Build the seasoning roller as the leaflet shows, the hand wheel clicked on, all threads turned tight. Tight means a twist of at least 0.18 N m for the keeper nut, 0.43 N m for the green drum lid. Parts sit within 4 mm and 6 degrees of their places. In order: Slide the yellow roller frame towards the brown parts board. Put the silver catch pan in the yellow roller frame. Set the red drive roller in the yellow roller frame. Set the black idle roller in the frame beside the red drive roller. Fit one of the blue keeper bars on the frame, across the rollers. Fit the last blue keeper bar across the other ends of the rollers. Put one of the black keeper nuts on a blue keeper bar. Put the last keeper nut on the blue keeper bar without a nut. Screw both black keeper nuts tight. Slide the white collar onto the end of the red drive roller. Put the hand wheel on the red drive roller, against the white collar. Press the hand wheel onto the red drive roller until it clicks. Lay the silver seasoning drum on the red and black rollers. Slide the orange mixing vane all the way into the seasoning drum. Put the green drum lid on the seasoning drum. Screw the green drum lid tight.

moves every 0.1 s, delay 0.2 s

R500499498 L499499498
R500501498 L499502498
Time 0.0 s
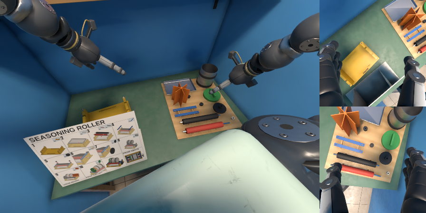C554 R580594357492588546584481551126t500425645i523574647m500574647r477574647e637521271 L450571354521586547590502457126t500576645i523426647m500426647r477426647e397495254 E473554

R499507499e500509502 L500507498e501509501
R499515499e500518502 L500515499e501517501
R500522499e500523502 L499522499e500523501
R500525499e500523502 L499526499e499524502
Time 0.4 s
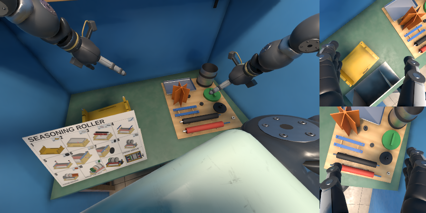C554 R580594357492588546584481551126t500425645i523574647m500574647r477574647e637520271 L451571354521586547590502457126t500576645i523426647m500426647r477426647e397494254 E473554

R499524498e500523502 L500525498e499524502
R499522498e500522502 L500522498e500522501
R500519498e500521501 L499519498e500521501
R500518498e500520501 L499518498e500520501
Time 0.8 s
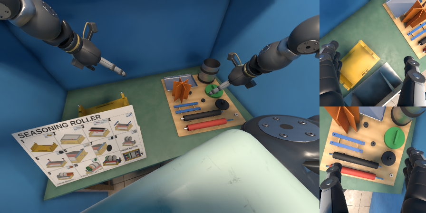C554 R580596357492588546584481551126t500425645i523574647m500574647r477574647e637520271 L451572354521586547590502457126t500576645i523426647m500426647r477426647e397495255 E473554

R500519498e500521502 L500519498e500521501
R499516499e500520502 L500516499e501519500
R499509499e500516501 L499509499e502514499
hold
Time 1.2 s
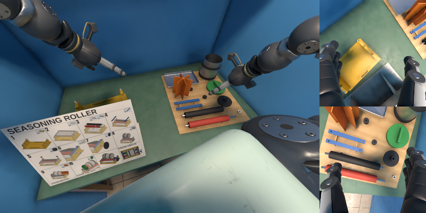C554 R581596357492588546584481551126t500425645i523574647m500574647r477574647e637522271 L450572354521586547590502457126t500576645i523426647m500426647r477426647e397496255 E473554

hold
hold
hold
hold
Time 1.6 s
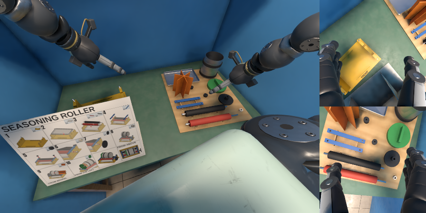C554 R580594357492588546584481551126t500425645i523574647m500574647r477574647e637521271 L450570354521586547590502457126t500576645i523426647m500426647r477426647e397495254 E473554

R498498510501502508500
R497496522501504516500
R495495533500506524500
R493495540499508530500
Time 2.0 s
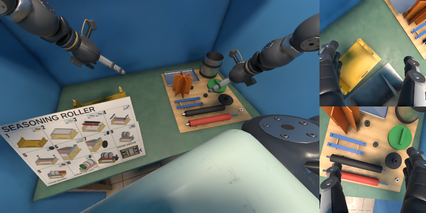C554 R580594360486587547586487549126t500425645i523574647m500574647r477574647e637522270 L450571354521586547590502457126t500576645i523426647m500426647r477426647e398495254 E473554

R490495545497510532500
R488496546495511532500
R483497549492511533500
R480498550489512533500
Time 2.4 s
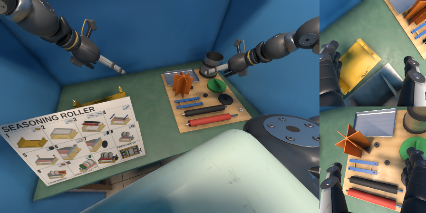C554 R575592378456576547588528537126t500425645i523574647m500574647r477574647e639530274 L450571354521586547590502457126t500576645i523426647m500426647r477426647e397495254 E473554

R474499552486513532500
R469500552484513529500
R463500550483513523500
R459500547484512516500
